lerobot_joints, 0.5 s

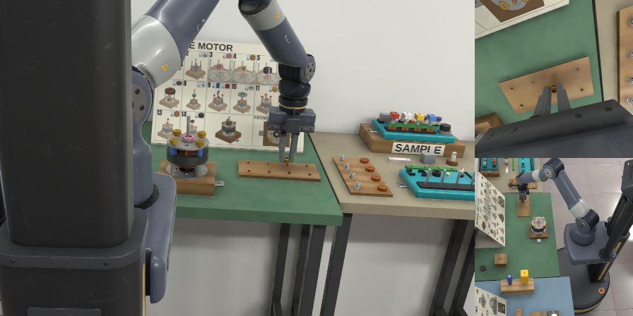R joints 45 55 77 0 48 -43, 419 -366 42, 0 0 -100, -4 -100 0, 14. Torso joints 521. Base. Camera -681 -148 491, 92 -8 -38, -6 -100 7
{"j1.pos": 45.5, "j2.pos": 54.7, "j3.pos": 77.0, "j4.pos": -0.1, "j5.pos": 48.1, "j6.pos": -42.9, "grip.pos": 13, "t1.pos": 521.3, "forward.pos": 0.0, "left.pos": 0.0, "turn_left.pos": 0.0}

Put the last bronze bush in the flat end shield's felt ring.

{"j1.pos": 40.5, "j2.pos": 38.5, "j3.pos": 93.6, "j4.pos": -0.1, "j5.pos": 47.7, "j6.pos": -38.0, "grip.pos": 0, "t1.pos": 521.3, "forward.pos": 0.0, "left.pos": 0.0, "turn_left.pos": 0.0}
